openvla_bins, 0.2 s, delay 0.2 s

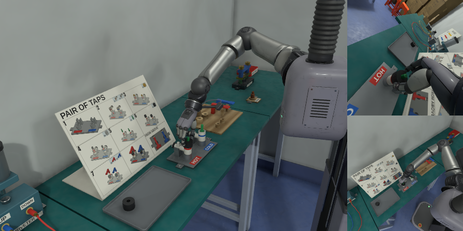R 50 92 1092, 2 89 46, -62 37 -70, 20, tips 15 17 105, 12 61 105, 6 38 59, -9 35 53. Base. Camera 639, -3 -90 -43

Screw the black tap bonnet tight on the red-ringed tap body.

128 128 128 128 128 128 76 119 130 128 137 126 128 128 128 128 128 128 128 128 128 128
